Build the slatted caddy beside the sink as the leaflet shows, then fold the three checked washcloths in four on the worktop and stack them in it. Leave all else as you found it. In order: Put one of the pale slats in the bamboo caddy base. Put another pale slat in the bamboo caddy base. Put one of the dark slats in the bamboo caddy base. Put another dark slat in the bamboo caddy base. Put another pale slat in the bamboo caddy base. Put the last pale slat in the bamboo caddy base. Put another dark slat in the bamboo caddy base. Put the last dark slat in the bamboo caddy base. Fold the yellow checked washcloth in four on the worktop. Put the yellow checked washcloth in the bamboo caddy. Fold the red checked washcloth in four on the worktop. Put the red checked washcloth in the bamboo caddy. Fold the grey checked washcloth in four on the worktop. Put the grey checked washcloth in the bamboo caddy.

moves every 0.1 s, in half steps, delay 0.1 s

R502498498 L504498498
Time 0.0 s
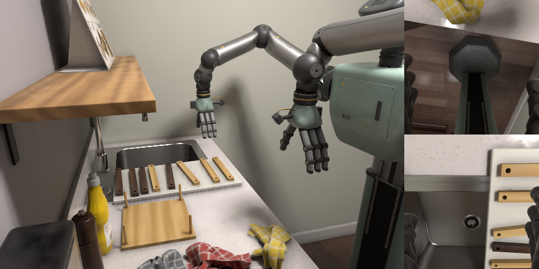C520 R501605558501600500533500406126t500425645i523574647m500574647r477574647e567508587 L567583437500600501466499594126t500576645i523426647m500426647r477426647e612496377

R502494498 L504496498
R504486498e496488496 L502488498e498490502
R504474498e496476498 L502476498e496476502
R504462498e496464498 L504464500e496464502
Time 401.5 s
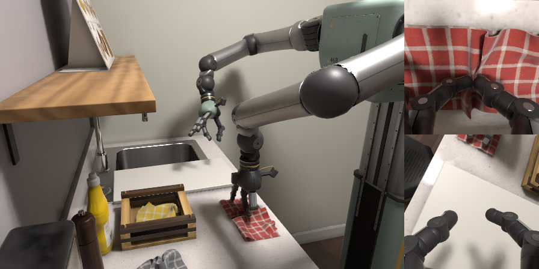C520 R512600521514580442427469439032t500474645i523602629m500524646r477600632e559517605 L535634448500600499523499403000t500511643i523412641m500494645r477418644e563530389

L504484500r500503501
L504484500
L502482498i500500499
L502482498i500502501
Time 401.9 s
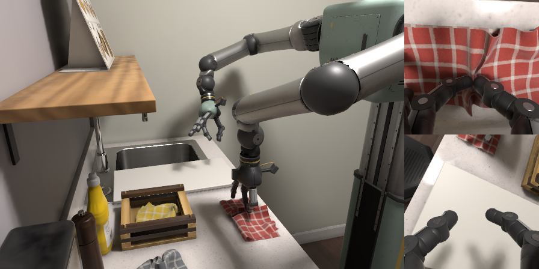C520 R512600521514580442427469439032t500474645i523602629m500524646r477600632e559517605 L535631448500600499523499403000t500511643i523412641m500494645r477422645e563528388

L502482498i500504502
L502484498i500506503
L502488498
Li500504502
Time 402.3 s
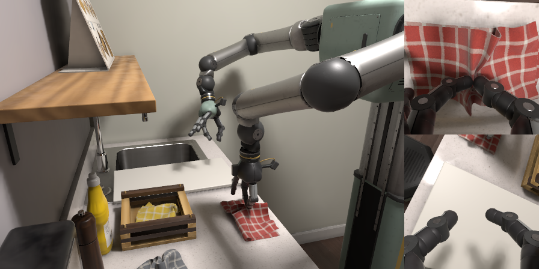C520 R512600521514580442427469439032t500474645i523602629m500524646r477600632e559517605 L535627448500600499523499403000t500511643i523416642m500494645r477422645e562526387

Li500504502
hold
hold
hold
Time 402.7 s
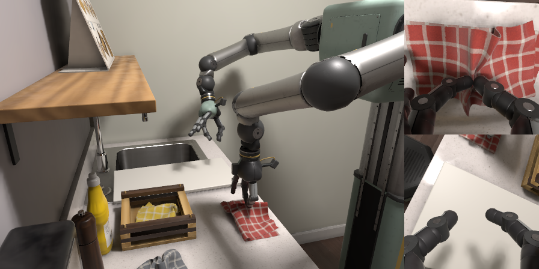C520 R512600521514580442427469439032t500474645i523602629m500524646r477600632e559517605 L535627448500600499523499403000t500511643i523421645m500494645r477422645e562526387

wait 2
L502494498e496488504
L502490498e496488504
L502482500e496484502
L504478500e494478501
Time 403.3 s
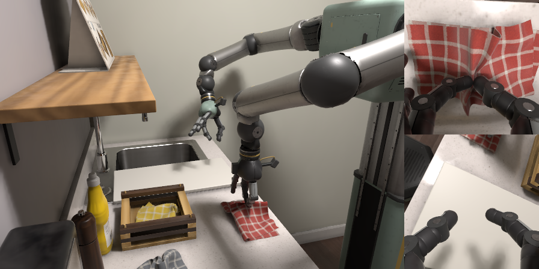C520 R512600521514580442427469439032t500474645i523602629m500524646r477600632e559517605 L535626448500600499523499403000t500511643i523422645m500494645r477422645e562524387

L502474498e494472499
L502474498e494472501
L502472498
L504472498
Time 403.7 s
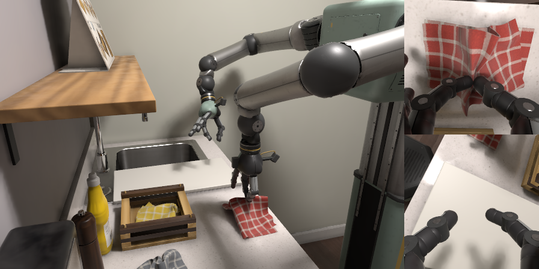C520 R512600521514580442427469439032t500474645i523602629m500524646r477600632e559517605 L535620448500600499523499403000t500511643i523422645m500494645r477422645e561518387

L502472498e498478498
L502474498e496472502
L500474500502500500500e498472498
L498474500504500500500e501474494
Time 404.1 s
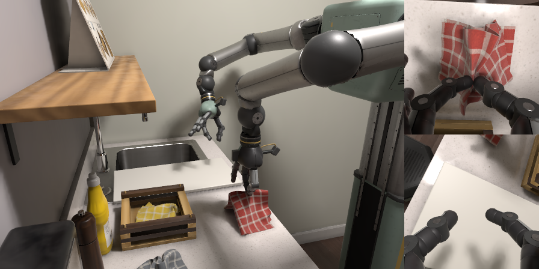C520 R512600521514580442427469439032t500474645i523602629m500524646r477600632e559517605 L535615448500600500523500403000t500511643i523422645m500494645r477422645e560514386

L496474500506500501500e503478490
L498474498508500501500
L496474500508500503500
L496474500508500503500
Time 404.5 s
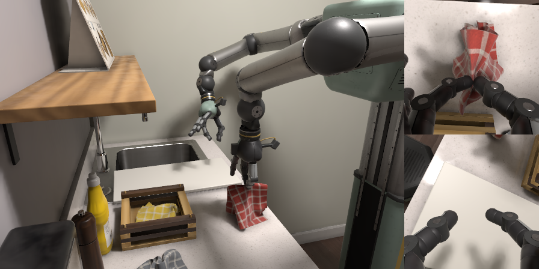C520 R512601521514580442427469439032t500474645i523602629m500524646r477600632e559516605 L534609449499600505523505403000t500511643i523422645m500494645r477422645e562508383

L496476500506500501500
L496476500506500501500
L498482500
L500488500504500502500
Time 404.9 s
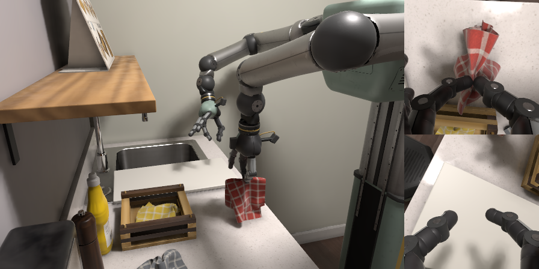C520 R512600521514580442427469439032t500474645i523602629m500524646r477600632e559516605 L533605449498600509523509403000t500511643i523422645m500494645r477422645e563507380

hold
hold
hold
hold
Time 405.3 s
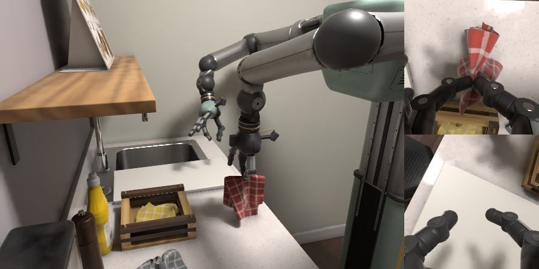C520 R512600521514580442427469439032t500474645i523602629m500524646r477600632e559516605 L532603449497599510523511403000t500511643i523422645m500494645r477422645e564506379

hold
hold
hold
hold
